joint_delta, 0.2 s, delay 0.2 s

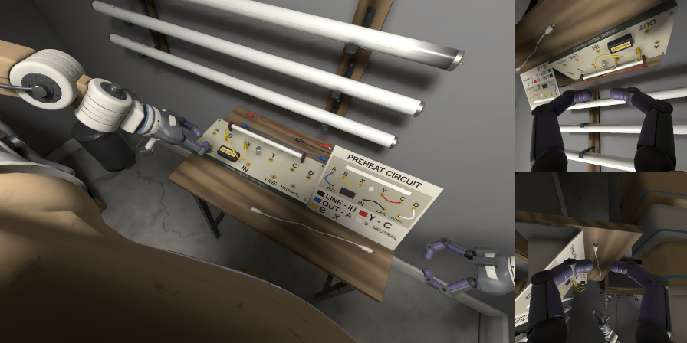R joints 77 49 -112 82 -37 29 -58, 378 -249 851, -6 62 -78, -100 -10 0, 21, tips 0 -19 130, 0 19 131. L joints -2 102 -28 139 -19 -22 4, 344 348 989, 58 -27 -77, 42 91 0, 24, tips 0 21 130, 0 -20 131. Torso joints 564. Base. Head 31 56. Camera 79 33 1421, 48 29 -83, 51 -86 0

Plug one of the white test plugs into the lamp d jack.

R500499500501500499501500i500500500 L501501498498502502498501t500500500i500499500 B492568500
